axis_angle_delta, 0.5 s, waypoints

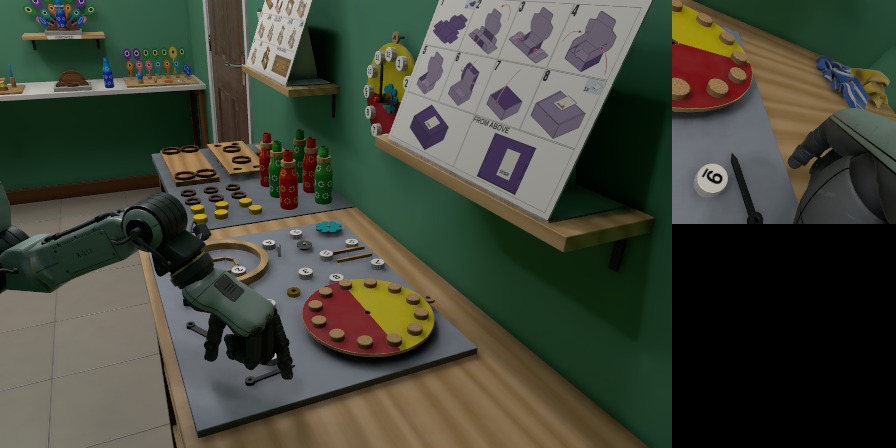R 213 -482 64, 0 0 -100, 21 -98 0, 78, tips 20 -10 148, 20 122 149, 8 53 89, -13 48 79. Base. Camera -303 -932 610, 79 45 -42, 51 -86 2

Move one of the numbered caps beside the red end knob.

position: 5.8 5.3 2.8; rotation: 0.01 0.02 1.00 10.6; gripper: 4.6; thumb: 0.0 2.2 0.1; index: 0.0 -2.4 0.1; middle: 0.0 0.0 0.0; ring: 0.0 0.0 0.0
